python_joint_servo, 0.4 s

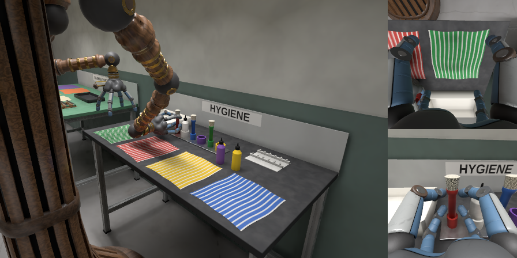R joints -26 62 -128 57 -2 -98 -90, 700 230 91, 100 -6 2, -3 -71 -70, 48, tips 0 -34 179, 34 0 179, 0 33 178, -33 0 178. L joints 100 63 -103 132 61 -99 -13, 420 451 169, 0 0 -100, -71 71 0, 195, tips 0 110 179, 110 0 179, 0 -110 179, -110 0 179. Torso joints 463. Base. Camera -211 -835 529, 67 67 -33, 71 -70 2
right.servo_j([-0.454, 1.074, -2.229, 0.995, -0.043, -1.711, -1.564])
right.gripper.move(0.048)
right.move_thumb(0.000, -0.034, 0.179)
right.move_index(0.034, 0.000, 0.179)
right.move_middle(0.000, 0.033, 0.178)
right.move_ring(-0.033, 0.000, 0.178)
left.servo_j([1.750, 1.095, -1.792, 2.298, 1.069, -1.730, -0.227])
left.gripper.move(0.195)
left.move_thumb(0.000, 0.110, 0.179)
left.move_index(0.110, 0.000, 0.179)
left.move_middle(0.000, -0.110, 0.179)
left.move_ring(-0.110, 0.000, 0.179)
torso.move(0.463)
base.move(0.000, 0.000, 0.000)

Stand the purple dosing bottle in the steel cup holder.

right.servo_j([-0.452, 1.072, -2.225, 1.061, -0.048, -1.777, -1.570])
right.move_thumb(0.000, -0.034, 0.178)
right.move_middle(0.001, 0.033, 0.178)
right.move_ring(-0.033, 0.000, 0.179)
